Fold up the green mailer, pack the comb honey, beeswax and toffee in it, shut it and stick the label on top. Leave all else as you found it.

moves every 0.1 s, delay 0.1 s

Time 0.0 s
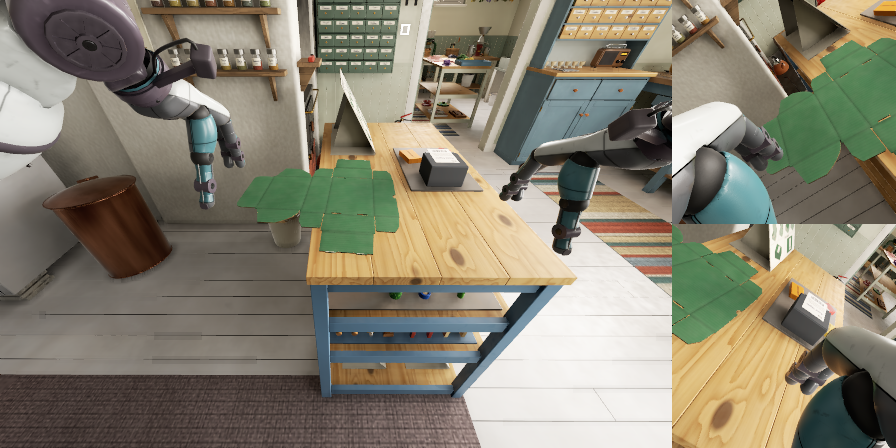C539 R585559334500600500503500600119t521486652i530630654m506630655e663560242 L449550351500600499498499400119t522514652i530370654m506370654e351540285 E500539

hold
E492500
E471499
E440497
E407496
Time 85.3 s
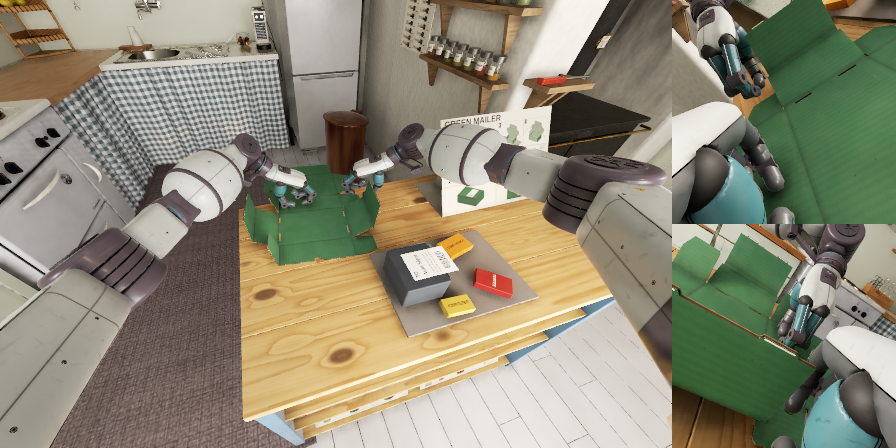C545 R522636424476597500403476502012t524535633i526582636m508554593e605563330 L469640417510599502402510480008t526461630i526420635m509445593e411580308 E487545

R495513505 Li500499501
R491507501e494499503 Lt498504504
R487504500
R487502500 Lt497505505
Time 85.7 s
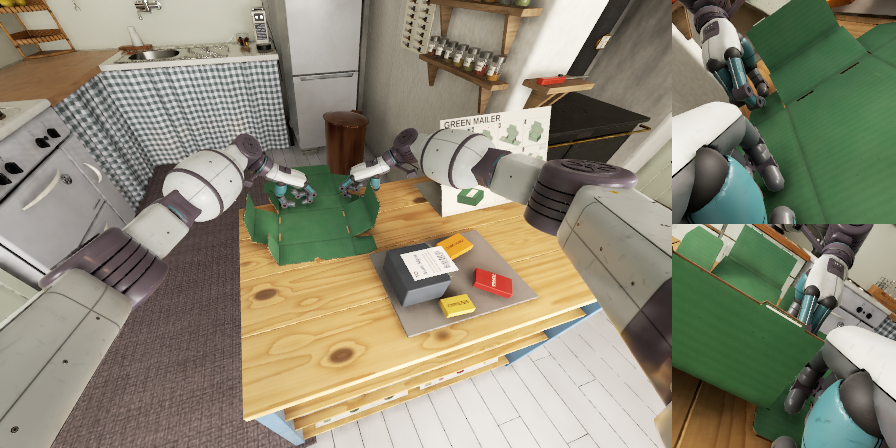C545 R520638425477597500403477501014t524534634i526582636m508554593e601564332 L468641418510600502402510480009t525462631i526420635m509445593e411580309 E487545

R488497500 Lt497505505
R489491500 Lt497504505
R488483500t501504498 Lt497504505
R486478500t501505497 Lt498503505
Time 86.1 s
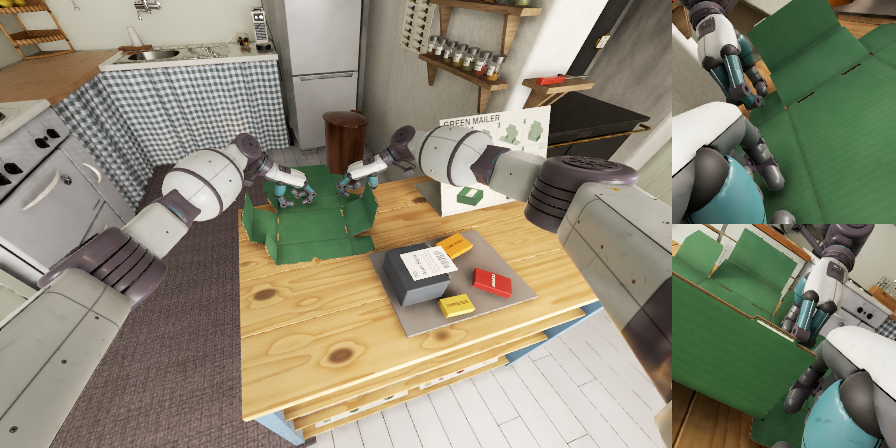C545 R518634425477597500403477501016t524531636i526582636m508554593e602562332 L468640417509600502402509480011t524464632i526420636m509445593e411580309 E487545

R482479498t501506496e501487503
R478485498t501507496 Lt499503505
R470494497500500502500
R465503496499500505500t501506498
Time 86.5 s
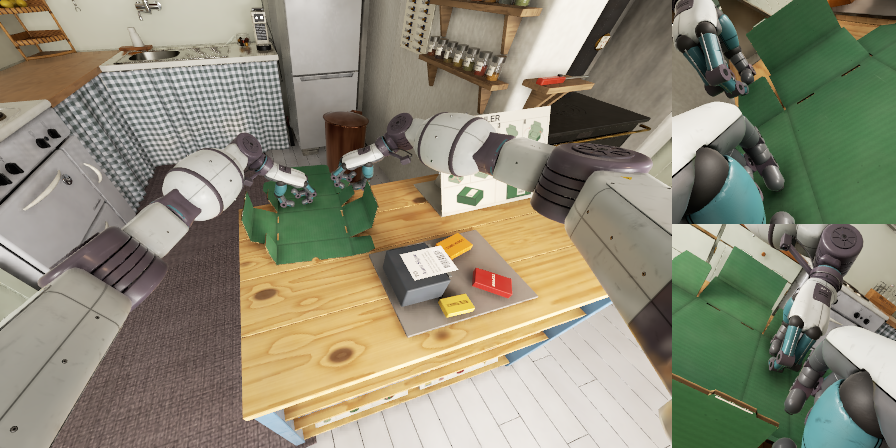C545 R511625424476597501403476501012t524535630i526582636m508554593e601558334 L468640418509600502402509480011t523464633i526420636m509445593e411580309 E487545

R465507496499500509500t501503502 Lt500503505
R470509497499500512500e494520498
R475508498499500515500t500495504e496525494 Lt501504505
R478504498500500518500t500496503e494532493
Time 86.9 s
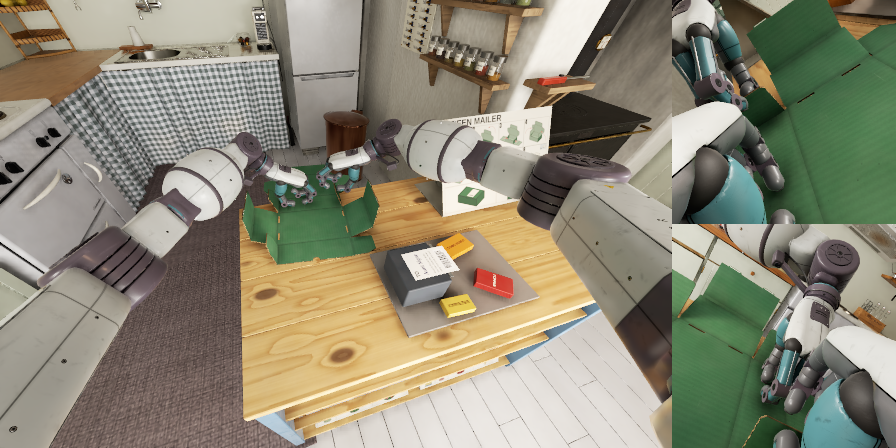C545 R498625422462592500408462501009t525538631i526582636m508554593e598565333 L469640417509600502402509480010t524462633i526420636m509445593e411580309 E487545

R481508498500500518500t500496503e492540490 Lt500505505
R485512499500501516500e490542489 Lt500505504
R491511501499501511500 Lt500505504
Rt500499501
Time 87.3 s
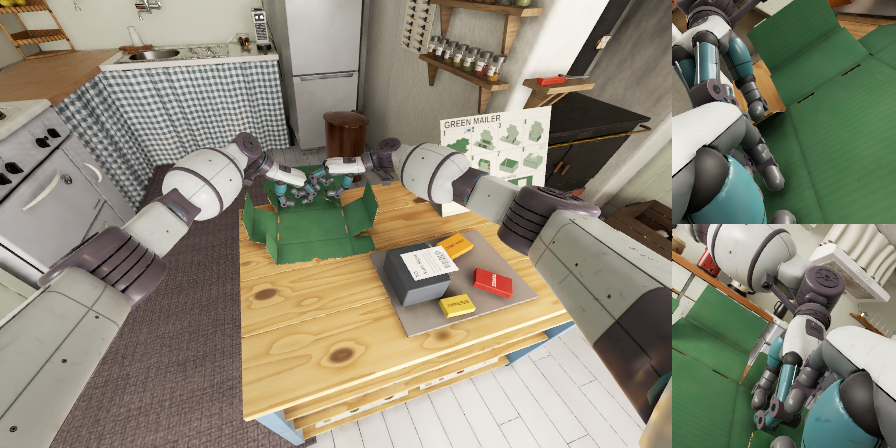C545 R491628421443582500418443501012t525535634i526581635m508554593e595579329 L468640418509600502402509480010t524463633i526420635m509445593e411580309 E487545

Rt499499500 Lt500506504
hold
R501502502500500498500i500501500 Lt500506504
R514495504500499492500e509492500
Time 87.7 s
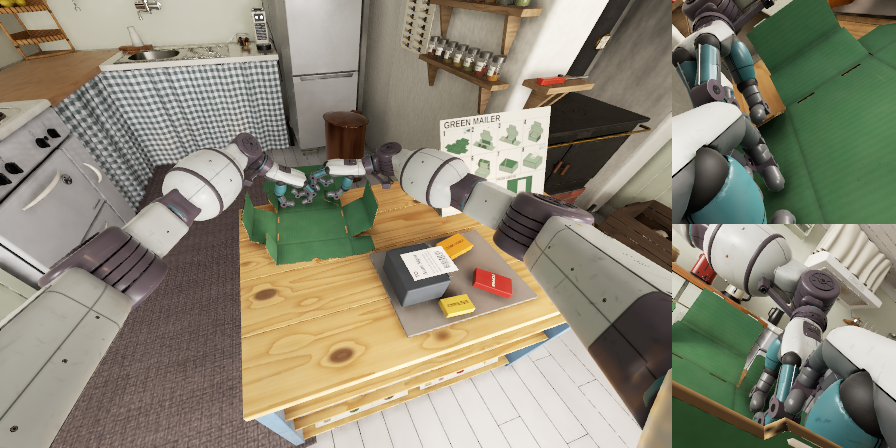C545 R491628421442581500419442501013t524534634i526581635m508554593e594580329 L468640418509600502402509481010t524463633i526420635m509445593e411580309 E487545

R529486506501499486500 Li499499500
R536475508501500483500
R532468503500500482500t500501499 L500510500
R523467489499500484500 L500492500
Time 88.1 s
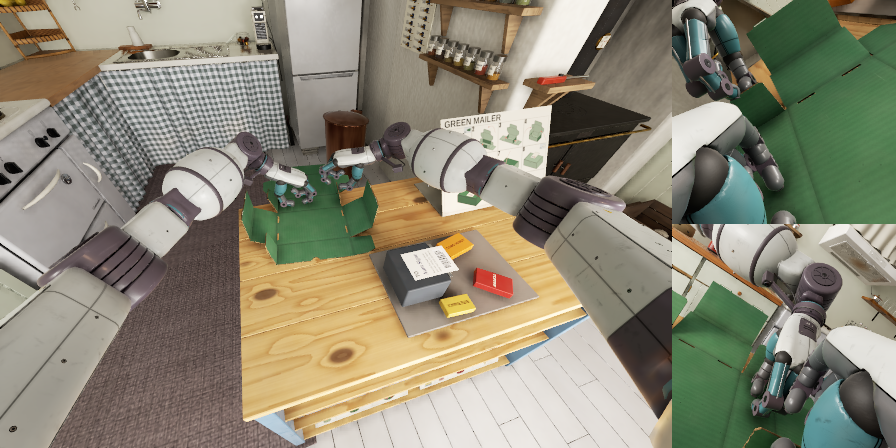C545 R504618422462592501408462501014t524534634i526582635m508554593e603568330 L469639417509600502402509480012t524465633i526419636m509445593e411579309 E487545

R516470474500500487500e534464492 L500472497i500501500e484490497
R511474462500500491500e538471486 L501465484t500501501
R509477454500500494500e537478483 L504472466t500497497
R511488450e537489479 L506492452t500496497
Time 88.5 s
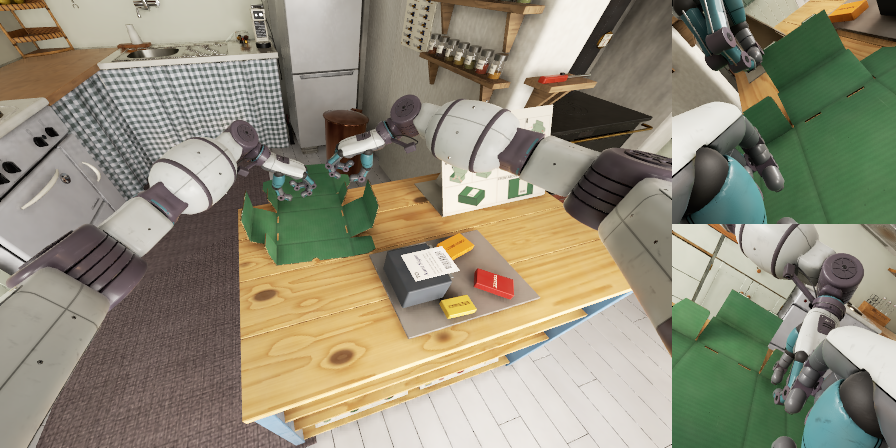C545 R510608407476597501403476501013t524535633i526582635m508554593e618555324 L469629410509600502402510480015t524467636i526420636m509445593e400578304 E487545

R513494452499500499500e537493476 L506503449t500496497
R516500452e536494474 L506510448
R517501453e534496473 L507511447
R518504453e532497472 L507510446
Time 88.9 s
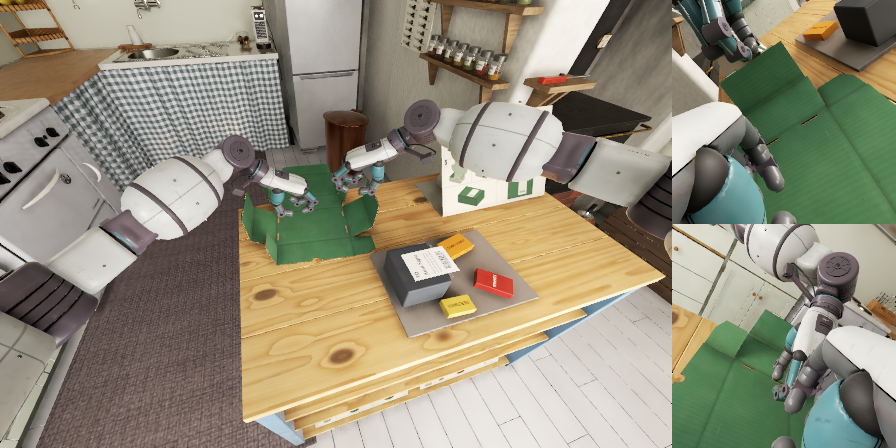C545 R516606387477597501403477502013t524535633i526582635m508554593e634552312 L472631388509600503402510480011t524464633i526420636m509445593e384585290 E487545

R519511456e529499472 L507510445
R520524469e522503477 L507509447
R520539484499499500500 L507509450
R519547494 L504507469
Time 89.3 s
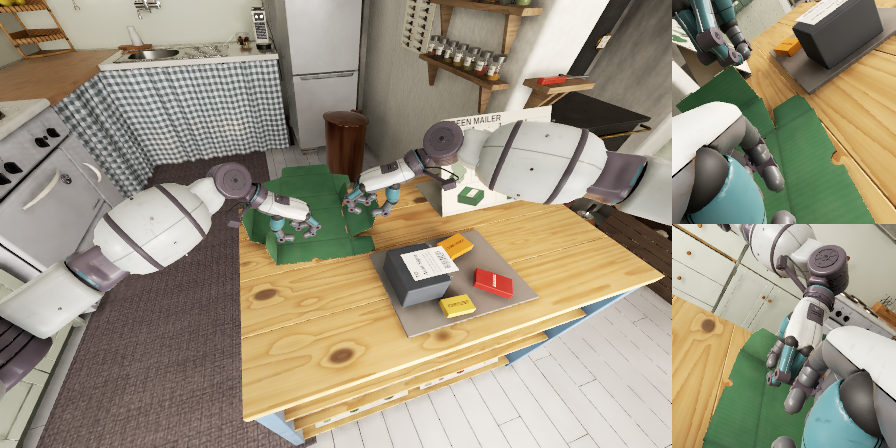C545 R524615373477597501403477501013t524535633i526582635m508554593e644553302 L474634367510599503402510480011t524464633i526420636m509445593e373589278 E487545

R518545499 L501503489
R512529501
hold
R500501500
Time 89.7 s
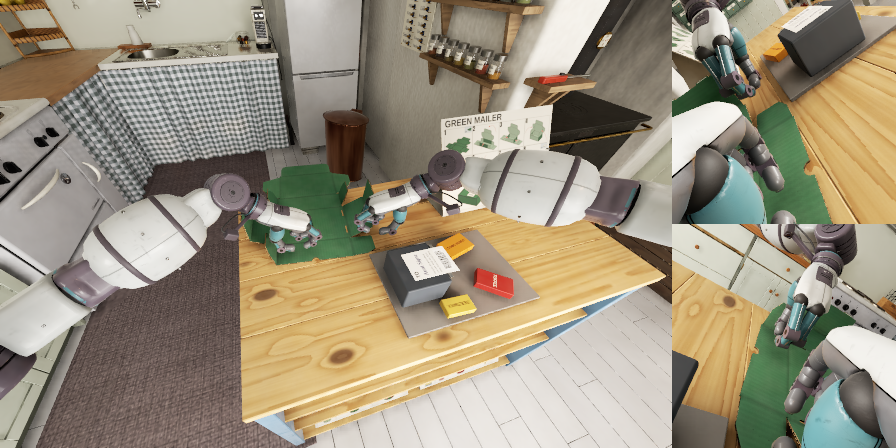C545 R529627372477597500403477501013t524535633i526582635m508554593e645558299 L475635363510599502402510480011t524464633i526420636m509445593e371590276 E487545

hold
hold
R500500500
hold
